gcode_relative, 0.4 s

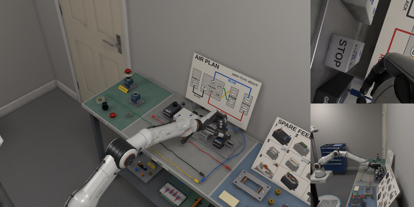R 982 -169 76, 44 -81 -39, 88 48 -1, 0, tips 24 52 155, 26 80 157, 9 62 105, -14 57 94, -30 56 85. Base. Camera -128 -658 1307, 55 51 -66, 67 -75 -1

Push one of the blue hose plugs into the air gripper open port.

G91 G1 X-0.3 Y-0.2 Z-1.4 A0.0 B0.0 C0.0 S0.3
M100 (thumb) 2.2 16.3 -8.5
M100 (index) 3.2 -15.1 -8.3
M100 (middle) 0.2 -0.8 -6.5
M100 (ring) 0.1 0.4 -5.6
M100 (little) 0.7 0.5 -5.1
